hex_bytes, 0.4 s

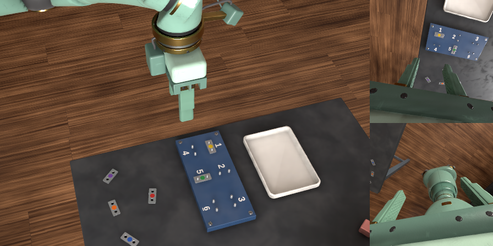R -281 419 142, 0 100 0, -48 0 -88, 110. L -11 563 526, 1 100 0, 28 0 -96, 48. Camera 695, -1 76 65, 100 1 0

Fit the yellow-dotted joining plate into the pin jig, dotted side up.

8008008008008008000007A57E87797F18087FE910
